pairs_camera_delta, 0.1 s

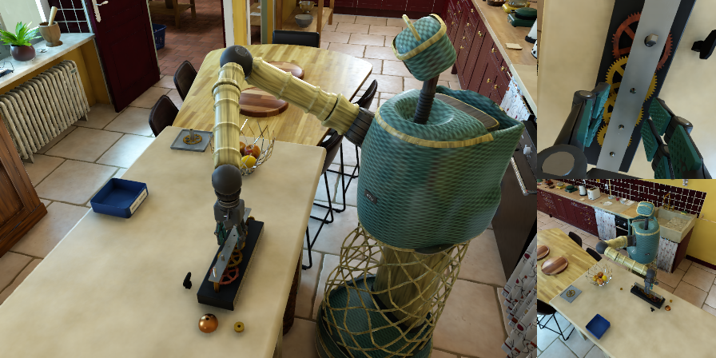R -116 185 1246, 0 80 61, -97 -15 20, 52. Base. Camera 1037, 0 -79 -61

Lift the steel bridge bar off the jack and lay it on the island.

position x=+0 y=+0 z=+0 grip=-40 | base forward=+0 left=+0 turn_left=+0.0
